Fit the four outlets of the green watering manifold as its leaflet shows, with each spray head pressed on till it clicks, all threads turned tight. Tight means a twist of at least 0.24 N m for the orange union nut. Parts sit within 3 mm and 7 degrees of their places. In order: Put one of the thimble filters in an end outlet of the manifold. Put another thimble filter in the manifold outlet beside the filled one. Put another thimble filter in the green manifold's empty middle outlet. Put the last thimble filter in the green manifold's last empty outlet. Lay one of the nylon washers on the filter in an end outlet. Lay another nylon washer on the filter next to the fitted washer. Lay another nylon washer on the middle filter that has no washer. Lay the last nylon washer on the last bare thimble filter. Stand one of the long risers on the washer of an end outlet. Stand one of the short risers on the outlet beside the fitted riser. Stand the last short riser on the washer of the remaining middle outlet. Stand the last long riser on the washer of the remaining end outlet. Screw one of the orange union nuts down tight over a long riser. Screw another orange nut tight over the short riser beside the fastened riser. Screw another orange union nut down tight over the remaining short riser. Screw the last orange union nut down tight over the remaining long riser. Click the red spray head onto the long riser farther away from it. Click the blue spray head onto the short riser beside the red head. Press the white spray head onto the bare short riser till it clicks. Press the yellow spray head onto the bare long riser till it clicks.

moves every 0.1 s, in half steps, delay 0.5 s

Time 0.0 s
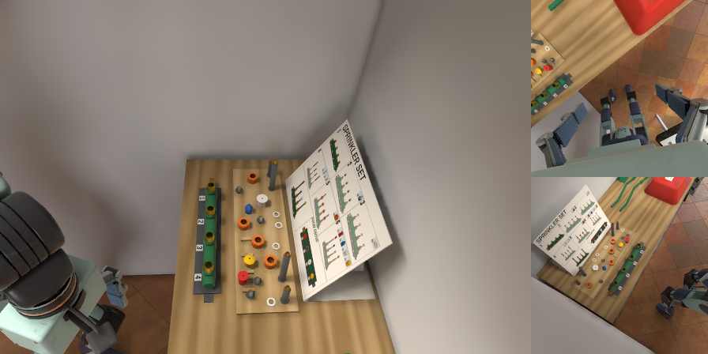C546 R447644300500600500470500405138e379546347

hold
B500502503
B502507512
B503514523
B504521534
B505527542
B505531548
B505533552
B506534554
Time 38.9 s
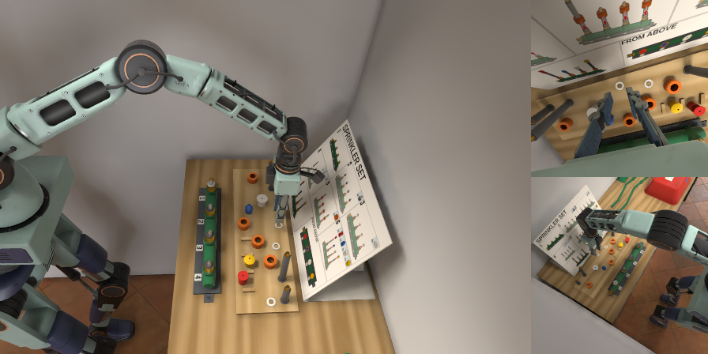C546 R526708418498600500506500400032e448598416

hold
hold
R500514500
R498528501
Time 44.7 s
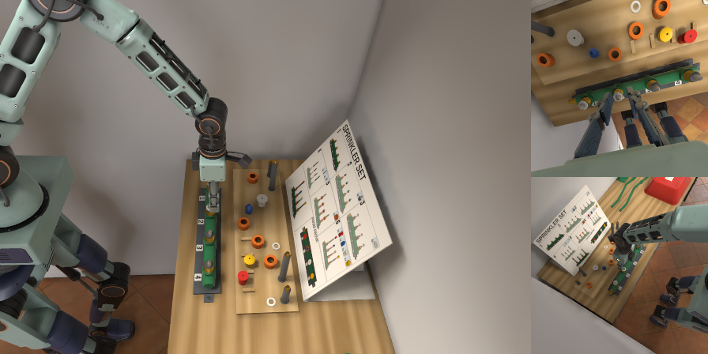C546 R483697416499600500507500400033e420566416

R593534464
R580536468
R562536473
R538528486
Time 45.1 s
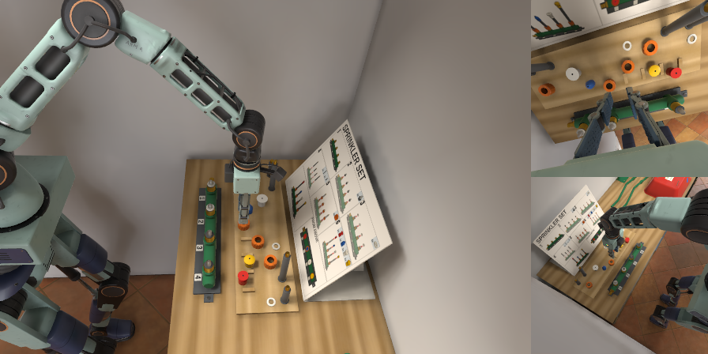C546 R502699408498600500507500400033e432574414

R514520496
R503512501
hold
hold
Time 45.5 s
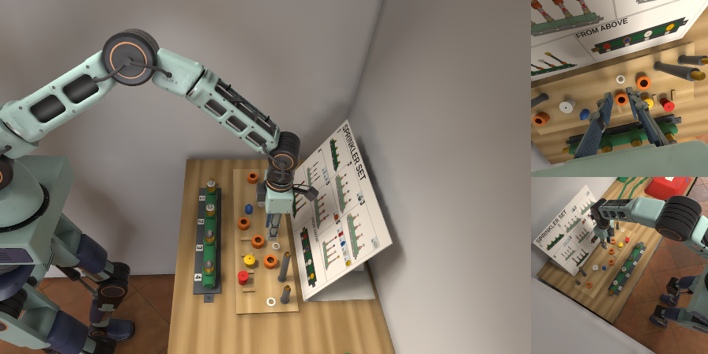C546 R521706400498600499507500400033e446590410

hold
R501514502
R501528502
R500536500
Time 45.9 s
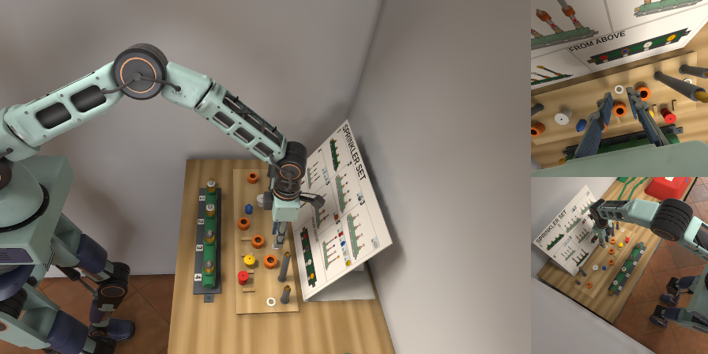C546 R524710399499600500507500400033e450596408

R500536500
R500528500
R500518500
R500510500
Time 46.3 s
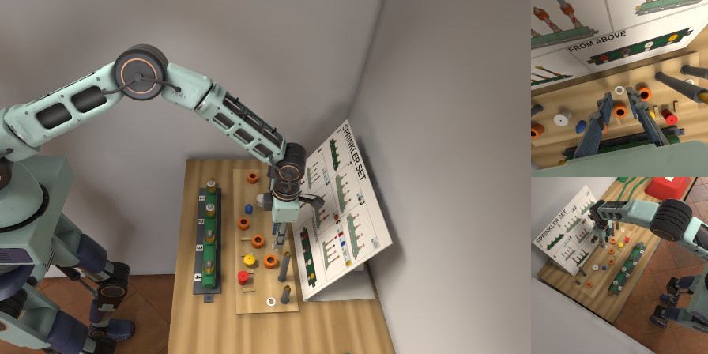C546 R524712399499600500507500400033e450596408

hold
R500506500
R500506500500500500490
R500506500500500500490
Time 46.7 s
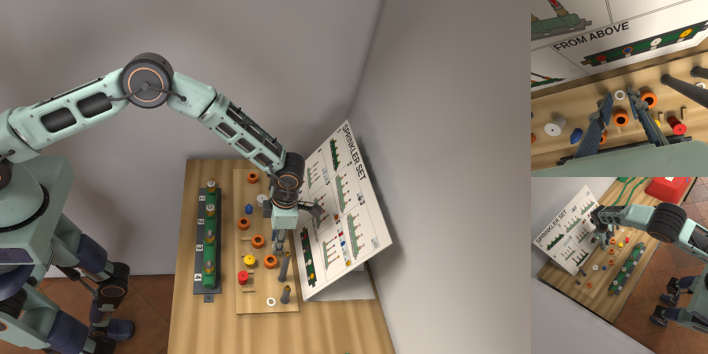C546 R524719399499600500507500400033e452600408

R500506500500500500490
R500504500500500500495
hold
hold
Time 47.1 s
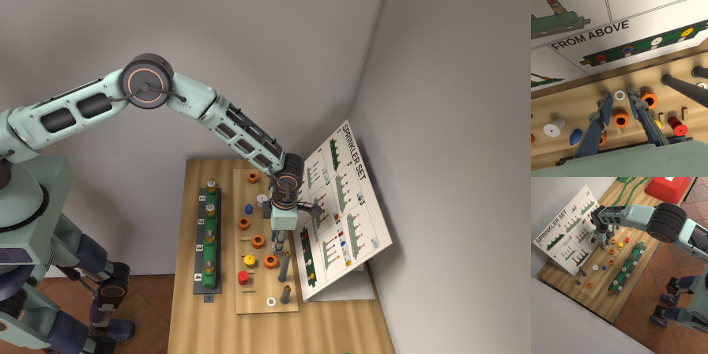C546 R524719399500600500507500400033e452601408

hold
hold
R500486500
R496466500
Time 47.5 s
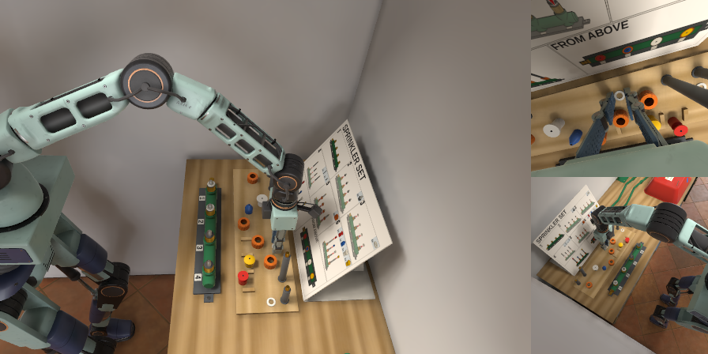C546 R524719399500600500507500400022e452600408

R478448499
R453444496
R429446496
R413450494e441422510
R403454492
R399458493
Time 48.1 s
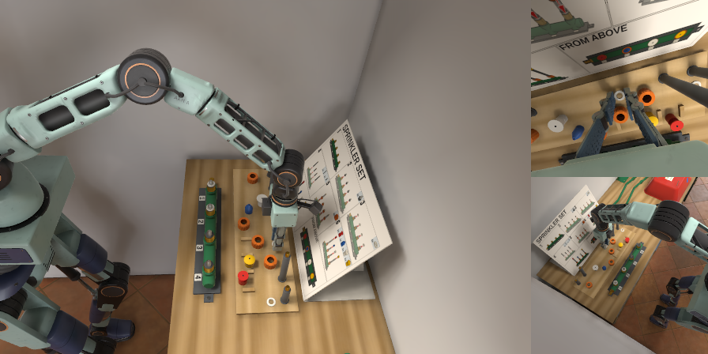C546 R522713399500600500507500400022e449595408

R398464492
R401472493
R414482493
R432494494
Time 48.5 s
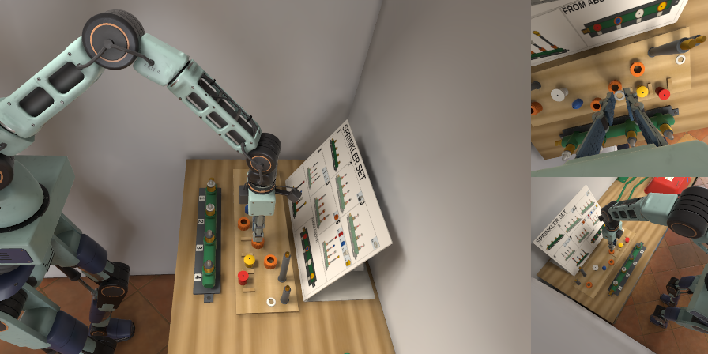C546 R507703398501600500507500400022e440581409

R462506497
R487512499
R498510501
R500506500
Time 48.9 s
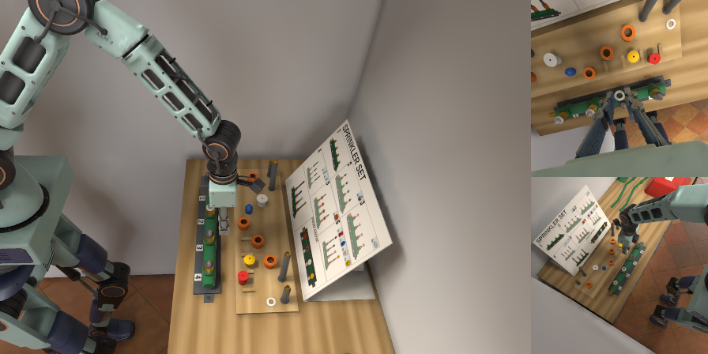C546 R485696397501600500507500400022e425566408

hold
hold
hold
R500508500
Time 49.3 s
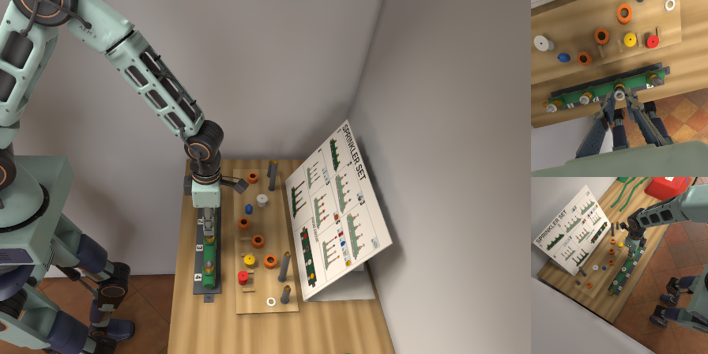C546 R478697397500600500507500400022e420562407

R500518500
R500522500
R500520500
R500516500
R500510500
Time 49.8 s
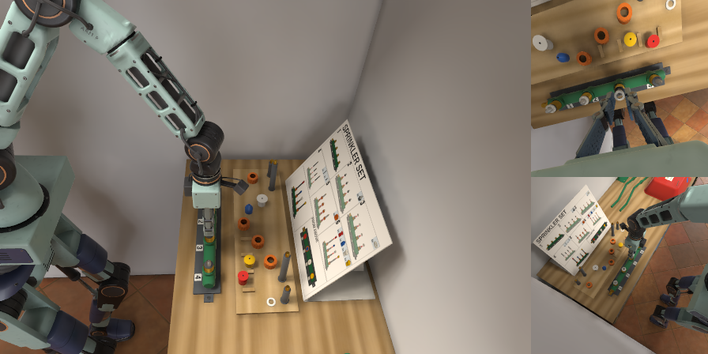C546 R478698396500600500507500400022e420562407

R500506500
hold
R500502500
hold
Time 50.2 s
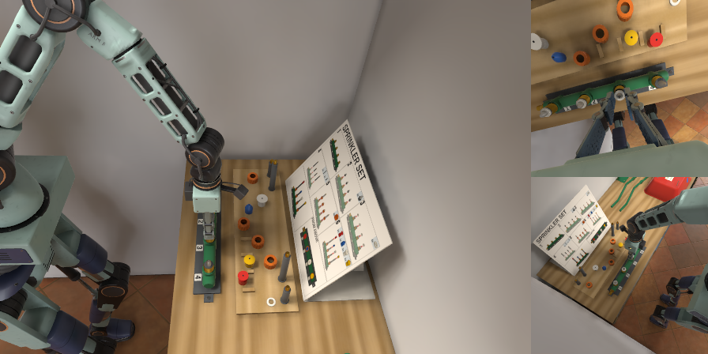C546 R478702397500600500507500400022e423564407

hold
R500500500500500500511
hold
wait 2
R500492500
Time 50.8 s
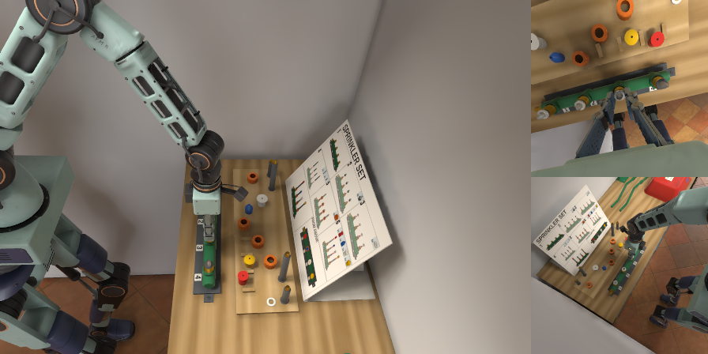C546 R478703396500600500507500400022e424565407

R500476500
R509468492
R526472476
R548484455e524514490
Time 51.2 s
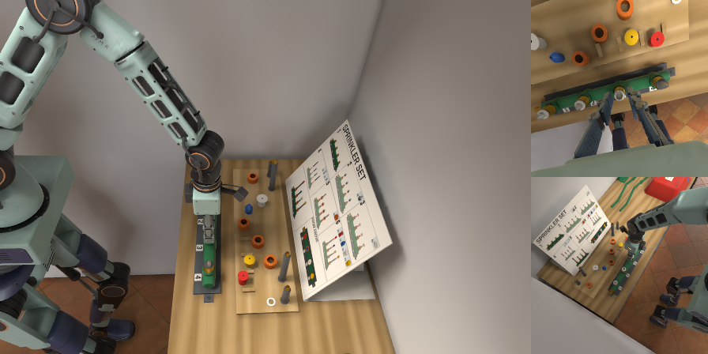C546 R478703396500600500507500400033e424565407

R565496439
R575506433
R578514429
R577518430
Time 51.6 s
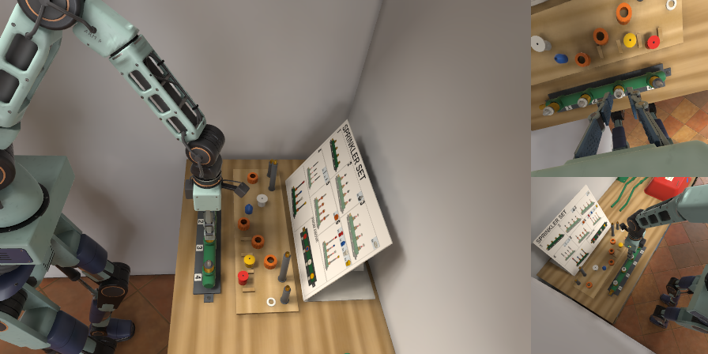C546 R479698395500600500507500400033e422563406

R575522433
R575524433
R575528433
R567530438499500498500
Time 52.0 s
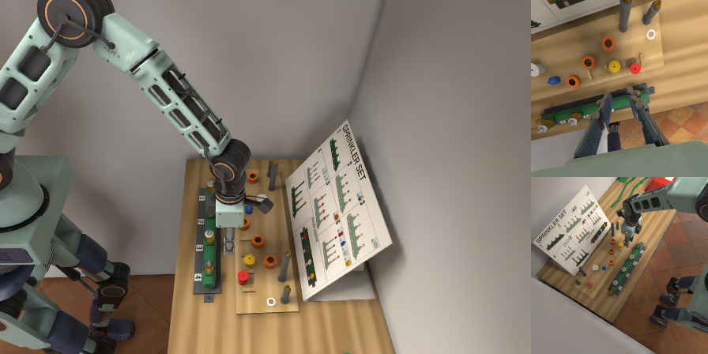C546 R496698380499600500507500400033e433571401

R552530454
R532526473
R514520487
R505512496
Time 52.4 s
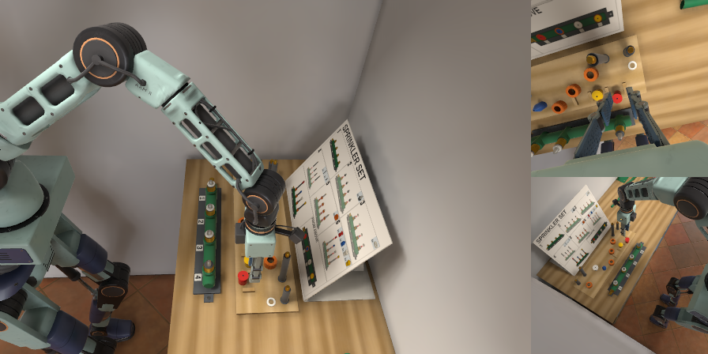C546 R510703367499600500507500400033e443580394

R500506500
hold
R501502502
hold
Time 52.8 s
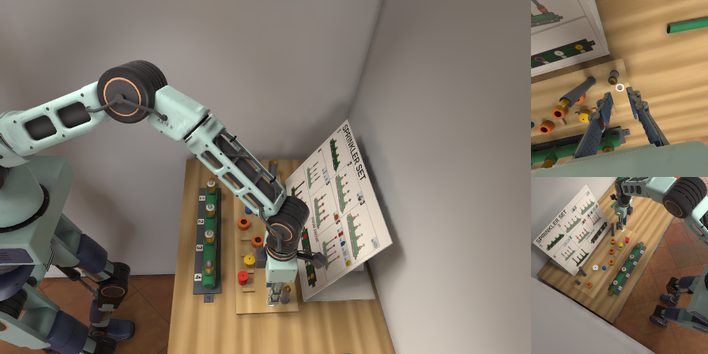C546 R520709358499600500508500400033e451592387

hold
hold
R500512500
R500526500
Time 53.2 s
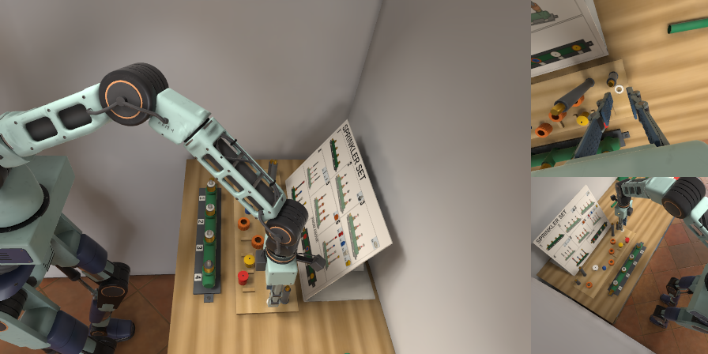C546 R520710358499600500508500400033e452593387

R500536500
R500538500
R500528500
R500516500
R500508500
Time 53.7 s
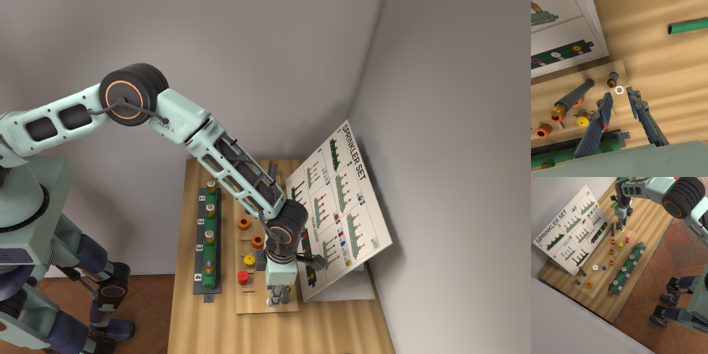C546 R520711358500600500508500400033e452594387

R500504500
hold
R500504500500500500490
R500504500500500500490
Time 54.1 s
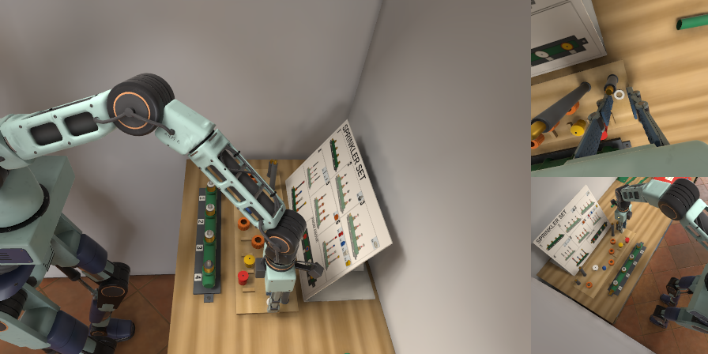C546 R520719358499600500507500400033e454598386

R500504500500500500490
R500504500500500500491
hold
hold
hold
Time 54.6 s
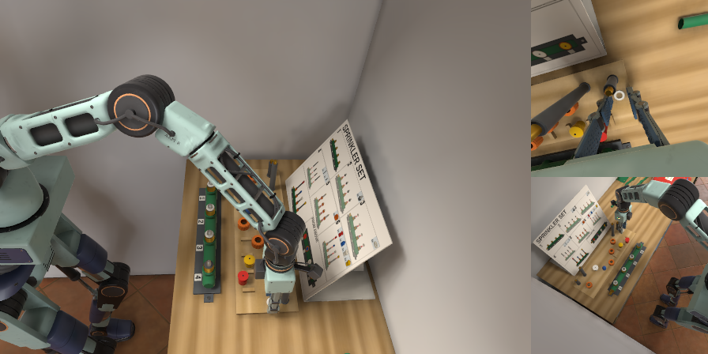C546 R520719358500600500507500400033e454599386

hold
R500486500
R496466502e490478511
R480448509
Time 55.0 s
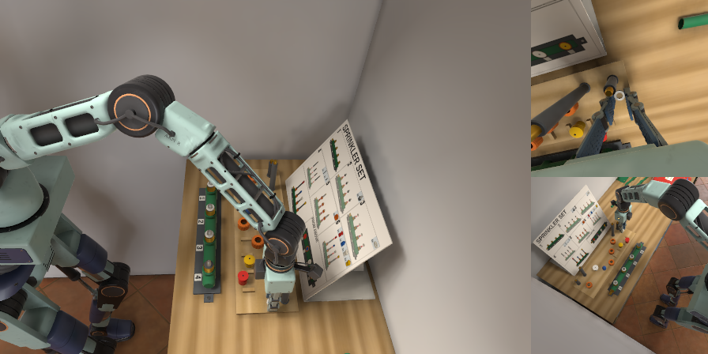C546 R520719358500600500507500400022e454599386

R458444518
R436444523
R421448530
R414454533
R411460536
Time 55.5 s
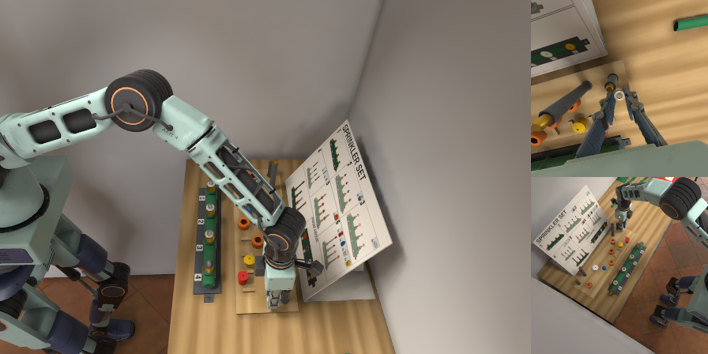C546 R519715358500600500507500400022e453596387

R409466537
R410470534
R425482528
R442496523
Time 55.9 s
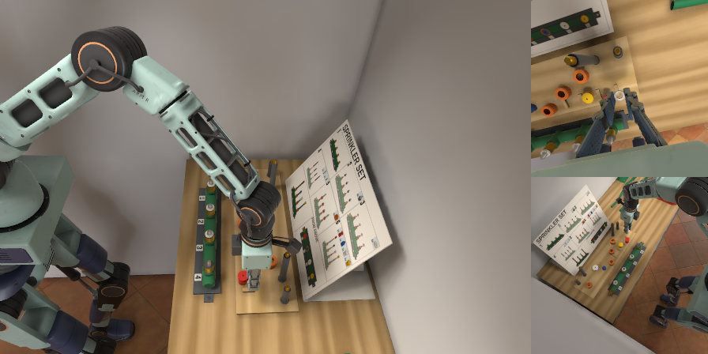C546 R505703364501600500507500400022e443580391

R468506512
R489512505
R498512501
Re506506508
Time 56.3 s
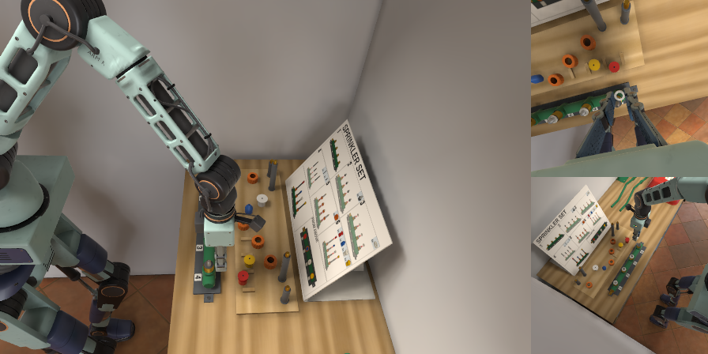C546 R486696372501600500507500400022e429566395

hold
hold
hold
R500510500
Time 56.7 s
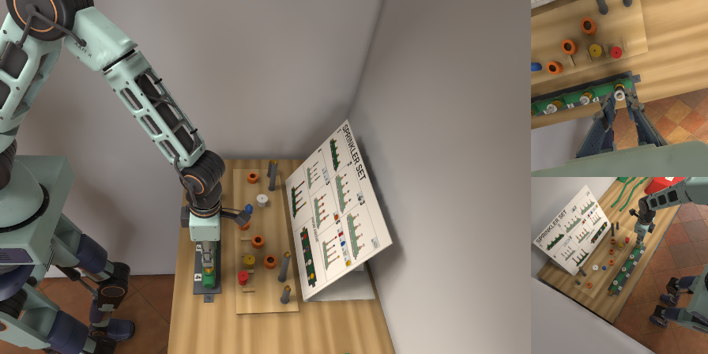C546 R480697374500600500507500400022e424562396

R500518500
R500520500
R500520500
R500516500
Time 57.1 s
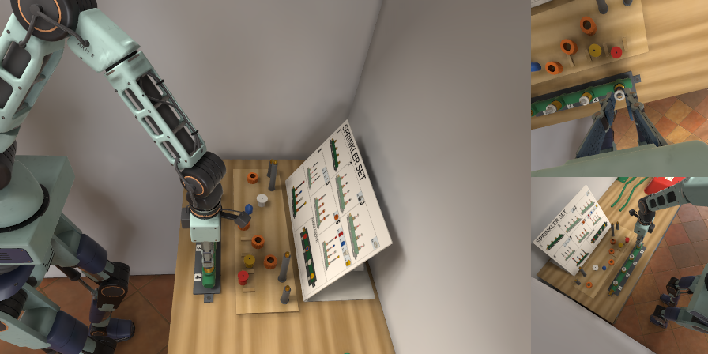C546 R480698374500600500507500400022e425563397

R500512500
hold
R500504500
hold
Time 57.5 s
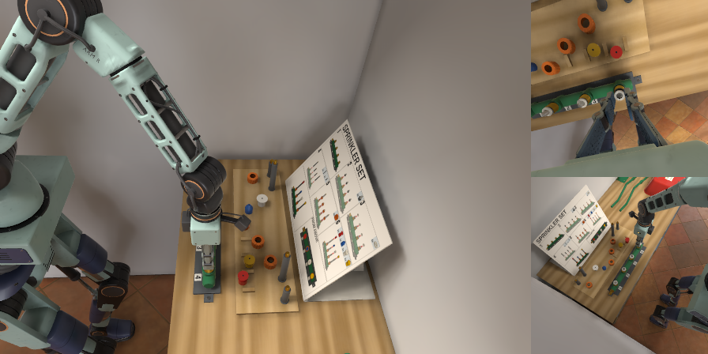C546 R480701374500600500507500400022e427564397

hold
R500500500500500500511
hold
hold
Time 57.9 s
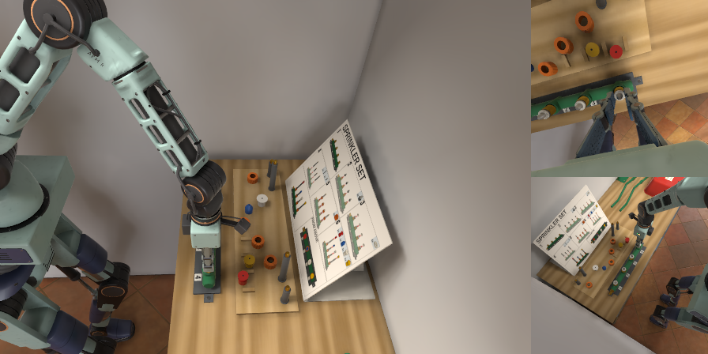C546 R480703374500600500507500400022e429566397

hold
R500498500
R501482502
R504466509
R517456534
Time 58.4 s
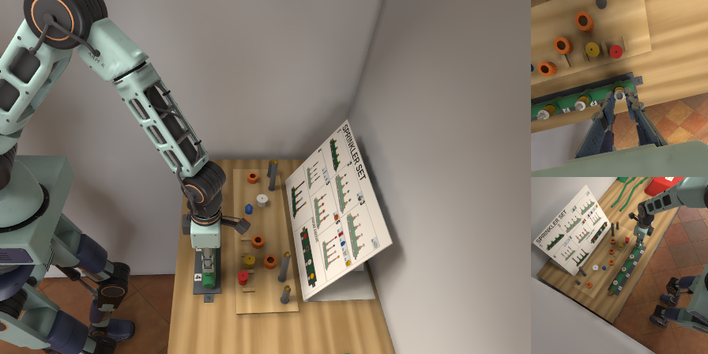C546 R480703374500600500507500400028e429566397

R531454563498500501497
R542460582498500501497
R547466593
R550474596
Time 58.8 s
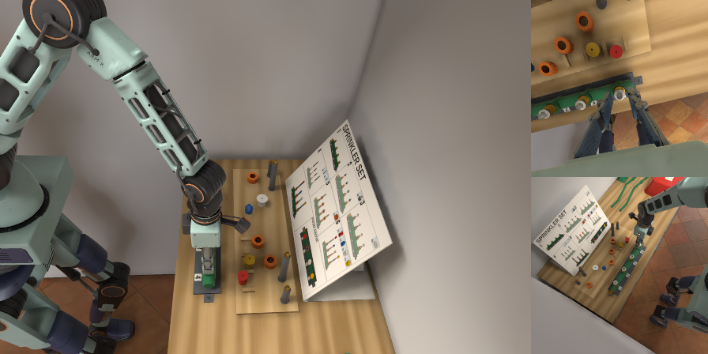C546 R480702374500600500507500400033e428565397

R551478598
R549480599
R549482599
R549486599
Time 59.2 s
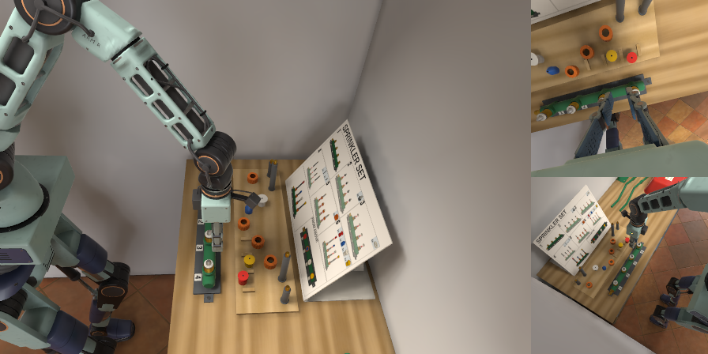C546 R487692388500600499507499400030e423564405

R551488598e521540543
R551488598502500499500e525546542
R551490598e527550536
R551494598e529558533
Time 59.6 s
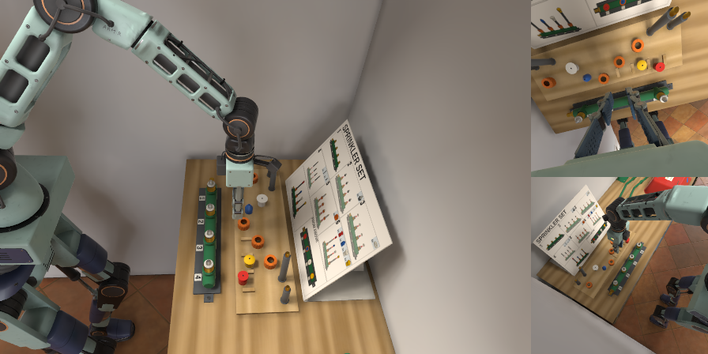C546 R497687407499600499507499400030e425567412

R548496597e533564531
R544502586e533564525
R536506569e529560518
R522510541e519542509
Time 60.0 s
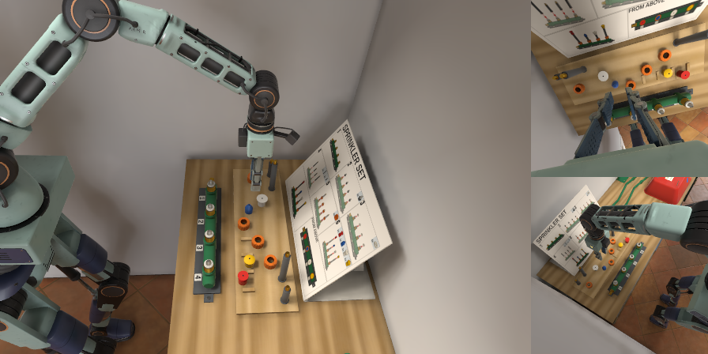C546 R508684429499600499507499400030e430576421

R510512518e508518503
R503510503e503504501
R502506499
hold
